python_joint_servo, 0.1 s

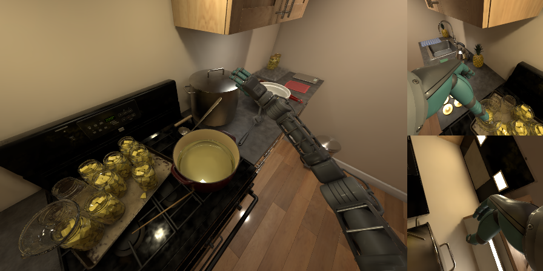R joints 48 49 -26 74 -16 29 39, 747 -372 340, 98 18 -6, -6 62 78, 47, tips 15 15 124, 21 78 125, 4 78 125, -12 78 121. L joints 9 136 30 129 107 -97 152, 386 323 396, 52 -1 -86, 10 -99 7, 96, tips 15 12 123, 21 -106 124, 4 -106 125, -13 -107 122. Torso joints 438. Base. Head -21 46. Camera 235 -28 609, 65 -24 -72, -35 -94 0
right.servo_j([0.839, 0.851, -0.452, 1.295, -0.287, 0.504, 0.688])
right.gripper.move(0.047)
right.move_thumb(0.015, 0.015, 0.124)
right.move_index(0.021, 0.078, 0.125)
right.move_middle(0.004, 0.078, 0.125)
right.move_ring(-0.012, 0.078, 0.121)
left.servo_j([0.164, 2.374, 0.524, 2.251, 1.873, -1.696, 2.652])
left.gripper.move(0.096)
left.move_thumb(0.015, 0.012, 0.123)
left.move_index(0.021, -0.106, 0.124)
left.move_middle(0.004, -0.106, 0.125)
left.move_ring(-0.013, -0.107, 0.122)
torso.move(0.438)
base.move(0.000, 0.000, 0.000)
head.move(-0.358, 0.802)

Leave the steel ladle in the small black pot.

finish()
